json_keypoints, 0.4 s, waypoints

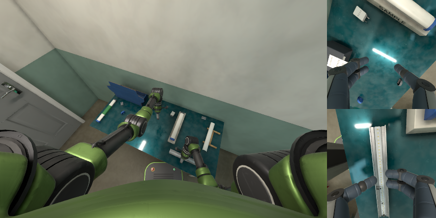R 240 -159 57, 3 6 -100, 93 -37 1, 16, tips 0 -17 130, 12 16 131, -12 16 131. L 559 46 193, 0 0 -100, -100 0 0, 56, tips 0 37 146, 12 -36 147, -12 -36 147. Base. Camera 101 -1 1060, 51 0 -86, 0 -100 0
{"right": {"points": [236.2, -166.6, 176.9, 223.1, -152.8, 57.0, 256.5, -166.2, 57.2], "thumb": [0.0, -17.4, 129.5], "index": [11.5, 15.9, 130.9], "middle": [-11.5, 15.5, 130.8]}, "left": {"points": [559.0, 45.8, 313.0, 520.7, 45.7, 193.0, 597.2, 45.9, 193.0], "thumb": [0.0, 37.3, 145.7], "index": [11.5, -36.2, 146.7], "middle": [-11.5, -36.2, 146.7]}, "base": [0.0, 0.0, 0.000]}

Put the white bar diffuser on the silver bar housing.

{"right": {"points": [236.1, -167.0, 183.2, 222.9, -153.2, 63.4, 256.2, -166.6, 63.5], "thumb": [0.0, -18.4, 130.5], "index": [11.5, 17.0, 131.9], "middle": [-11.5, 17.1, 131.8]}, "left": {"points": [559.0, 45.3, 312.4, 520.6, 45.3, 192.5, 597.3, 45.4, 192.4], "thumb": [0.0, 37.5, 145.9], "index": [11.5, -36.3, 146.6], "middle": [-11.5, -36.3, 146.6]}, "base": [0.6, -0.3, 0.000]}
